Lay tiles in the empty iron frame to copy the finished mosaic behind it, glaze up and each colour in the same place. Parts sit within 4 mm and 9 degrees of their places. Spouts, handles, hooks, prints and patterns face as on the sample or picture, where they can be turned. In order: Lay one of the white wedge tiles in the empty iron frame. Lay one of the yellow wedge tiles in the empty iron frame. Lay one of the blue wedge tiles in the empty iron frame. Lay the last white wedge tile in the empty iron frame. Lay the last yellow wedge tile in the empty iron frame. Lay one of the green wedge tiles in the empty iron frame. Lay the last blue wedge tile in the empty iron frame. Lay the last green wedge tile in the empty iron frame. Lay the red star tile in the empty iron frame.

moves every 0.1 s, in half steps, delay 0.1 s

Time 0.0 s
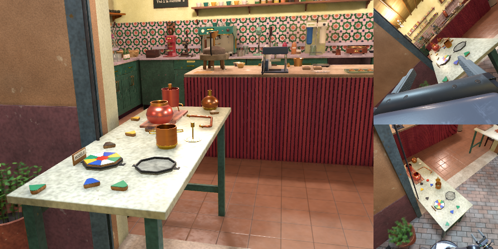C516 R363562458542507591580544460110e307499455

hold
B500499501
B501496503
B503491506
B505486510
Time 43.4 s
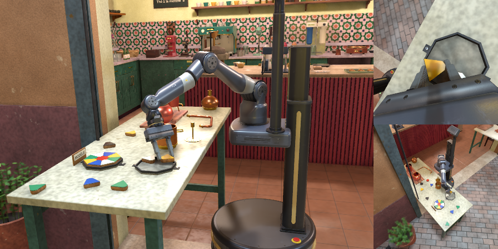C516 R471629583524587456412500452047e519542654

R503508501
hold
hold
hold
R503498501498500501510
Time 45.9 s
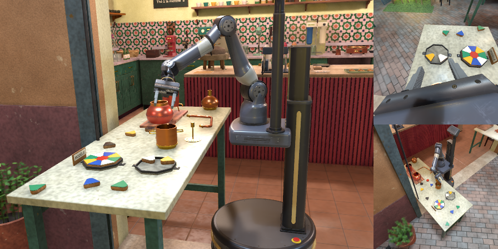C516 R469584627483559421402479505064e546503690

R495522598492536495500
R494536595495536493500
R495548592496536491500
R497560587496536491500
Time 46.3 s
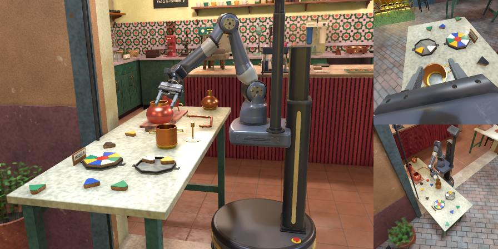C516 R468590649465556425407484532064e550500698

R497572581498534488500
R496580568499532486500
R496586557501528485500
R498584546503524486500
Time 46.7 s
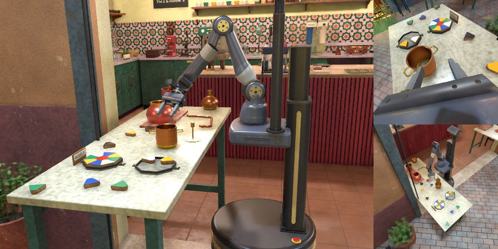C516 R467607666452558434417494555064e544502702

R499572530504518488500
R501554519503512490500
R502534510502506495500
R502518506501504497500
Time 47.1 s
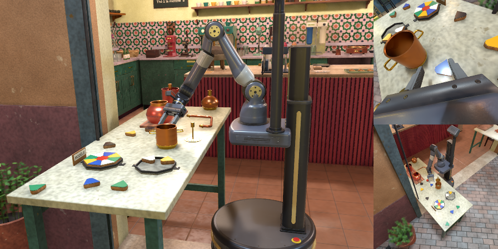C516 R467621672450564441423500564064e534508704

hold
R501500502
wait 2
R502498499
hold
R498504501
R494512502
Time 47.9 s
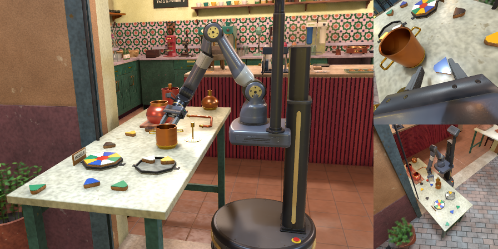C516 R467623672450564442424500565064e532509704

R489522500
R486530497
R484532493500498500500
R491524493
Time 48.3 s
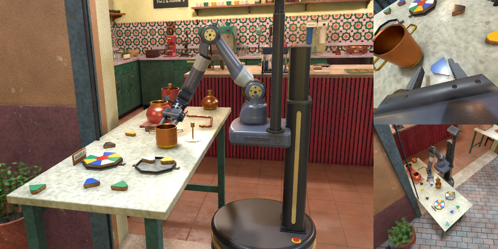C516 R465628672450564442424500565064e527513704

R496514495500500500480
R499506498
hold
hold
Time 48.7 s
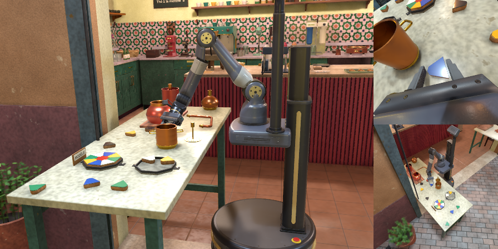C516 R463632671451564442424500565050e524516703

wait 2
R500498500500500500496
hold
R503500501
hold
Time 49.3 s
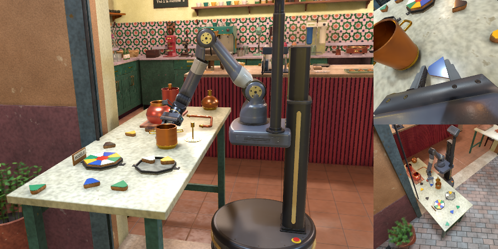C516 R463632670451564442424500565047e524516703

hold
R503488501
R502476499
R500454500501502504500
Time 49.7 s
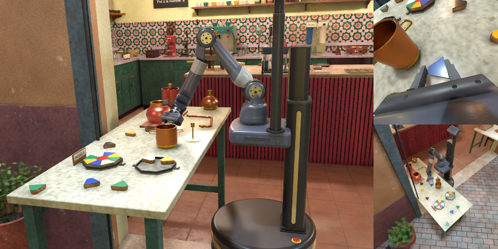C516 R463631671451564442424500565047e524516703

R499436498503504507500
R501418491505510509500
R502406482508518510500
R501400470508522510500
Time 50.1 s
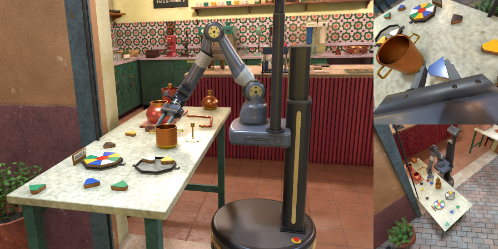C516 R463618670446564445427496568047e536507701

R500404457505524509500
R500412444501524508500
R500420434498520507500
R499432421496518506500
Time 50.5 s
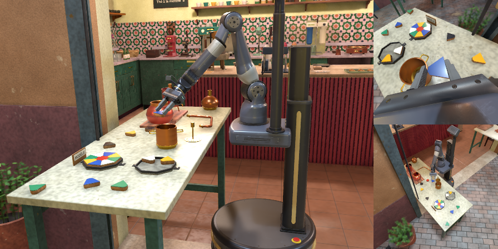C516 R463597660433562459441488580047e556498695

R499446410494518502500
R501464403493520498500
R500476399492520497500
R500494399494520496500
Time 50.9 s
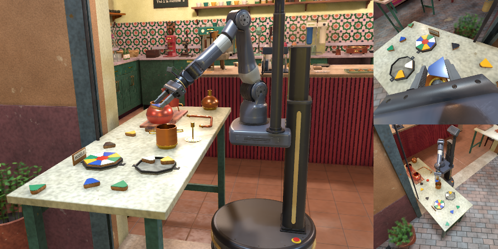C516 R462585641426559467453490588047e563496690

R501508399494522496500
R501522403493524494500
R501536408495528493500
R502550416497530493500
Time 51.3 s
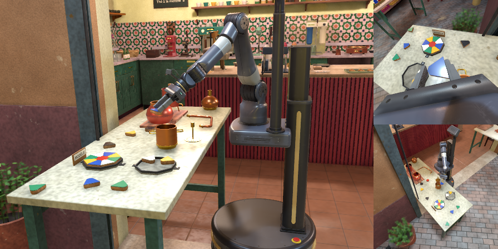C516 R462587618424561478469497595047e557501676

R502560422498532494500
R500568434499534496500
R502574444499536496500
R502576456499536498500
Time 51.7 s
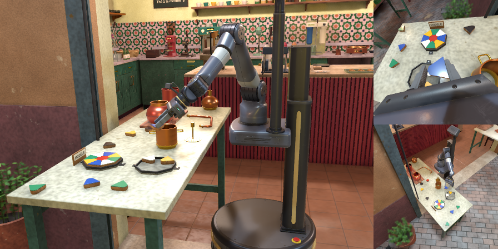C516 R462600600423564496494499600047e549513656

R501576465500534500500
R500566477498528501500
R501550487499522503500
R502532495501516502500
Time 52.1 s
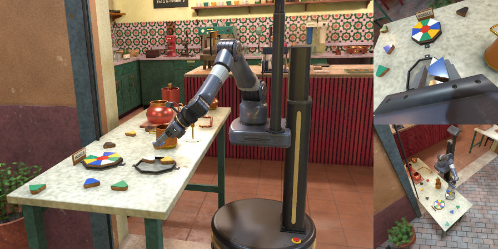C516 R462617592425565515519500598047e544530640

R501518497500510500500
R500508500
hold
R500498500500500500500
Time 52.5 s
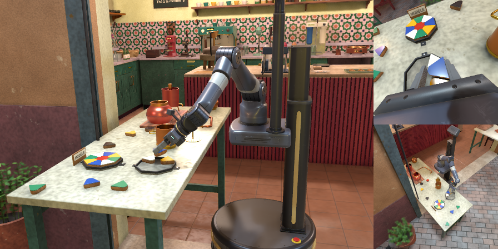C516 R462622590427564521528500596047e543536636

hold
hold
hold
R502506506
R503514507
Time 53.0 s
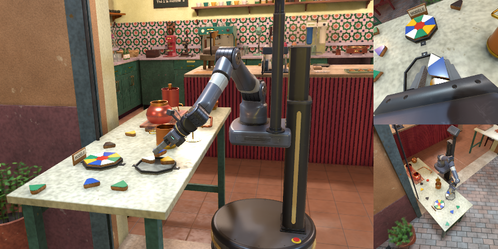C516 R462622590427564521528500596047e543536636

R502520506
R501520504500502500500
R501520504
R503518501
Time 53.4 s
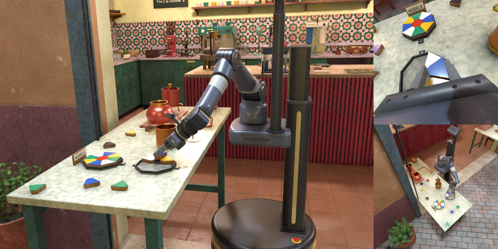C516 R462626591427564522529500596047e542538635

R503514501
R501510502
R501506502
hold
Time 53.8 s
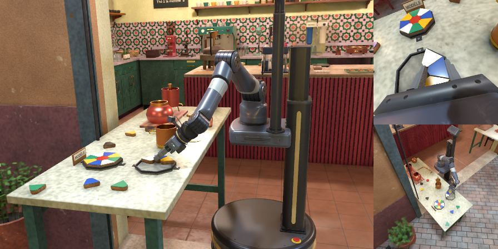C516 R462629591427564522529500596047e542540634

R501506504
hold
hold
R501498502500500500500
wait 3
R501498502500500500510
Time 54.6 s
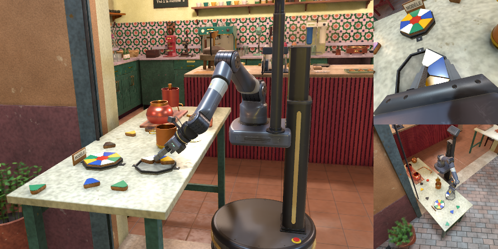C516 R462629591426564522529501596047e542540634

hold
hold
hold
R501496502500500500513
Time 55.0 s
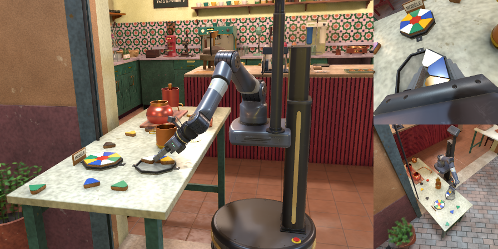C516 R462629591426564522529501596057e542540634

R501490504
R497478510
R490458525500502500500
R484440543498504501500
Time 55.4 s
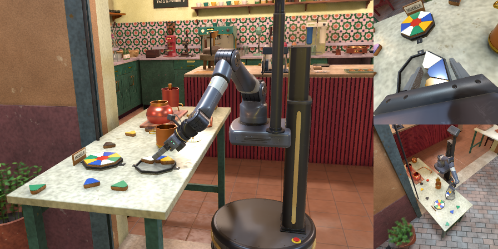C516 R462626592426564522529500596070e542538635

R481432561497502503500
R480430576497500503500
R484432586498498501500
R487438589499496503500
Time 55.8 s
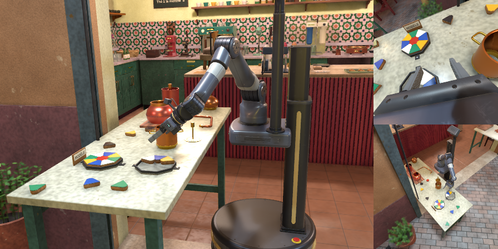C516 R458611607425563521530503595070e543526645

R490442590497494503500
R491444594497492503500
R493446597497492503500
R495450597497494503500
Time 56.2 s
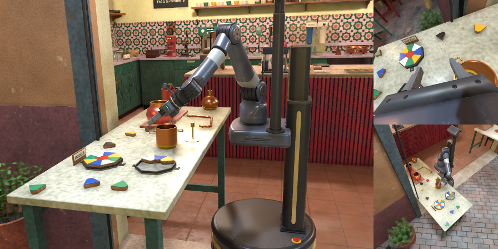C516 R456599627423562516524505597070e547511662

R495452597497496503500
R496454600498496505500
R497458602498498505500
R497458604496500506500
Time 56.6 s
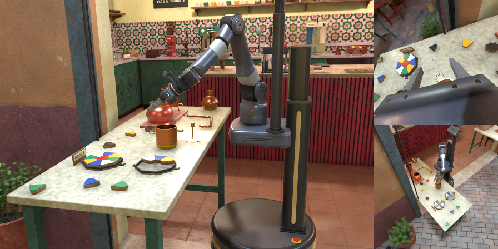C516 R455589649420559511520508598070e553502678

R497460604496500506500
R499462603498500507500
R500464605498502507500
R501466607498504507500
